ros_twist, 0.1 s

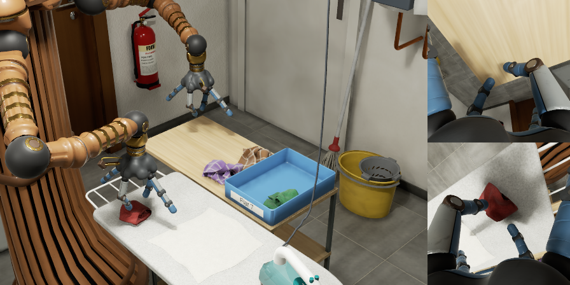R 440 -186 949, -5 -5 -100, 20 98 -6, 65, tips 0 -43 179, 146 0 158, 0 42 179, -146 0 157. L 417 412 979, 0 0 -100, -15 -99 0, 34, tips 0 27 179, 146 0 157, 0 -27 179, -146 0 158. Base. Camera 1269 -1575 2124, -32 80 -52, 93 36 -2

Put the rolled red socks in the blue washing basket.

right_twist: {linear: {x: 0.005, y: 0.011, z: -0.013}, angular: {x: -0.08, y: -0.06, z: -0.09}}
right_gripper: {position: 0.066}
right_thumb: {thumb_x: 0.000, thumb_y: 0.000, thumb_z: 0.000}
right_index: {index_x: 0.000, index_y: 0.000, index_z: 0.000}
right_middle: {middle_x: 0.000, middle_y: 0.000, middle_z: 0.000}
right_ring: {ring_x: 0.000, ring_y: 0.000, ring_z: 0.000}
left_twist: {linear: {x: 0.000, y: 0.000, z: 0.000}, angular: {x: 0.00, y: 0.00, z: 0.00}}
left_gripper: {position: 0.034}
left_thumb: {thumb_x: 0.000, thumb_y: 0.000, thumb_z: 0.000}
left_index: {index_x: 0.000, index_y: 0.000, index_z: 0.000}
left_middle: {middle_x: 0.000, middle_y: 0.000, middle_z: 0.000}
left_ring: {ring_x: 0.000, ring_y: 0.000, ring_z: 0.000}
cmd_vel: {linear: {x: 0.000, y: 0.000}, angular: {z: 0.00}}
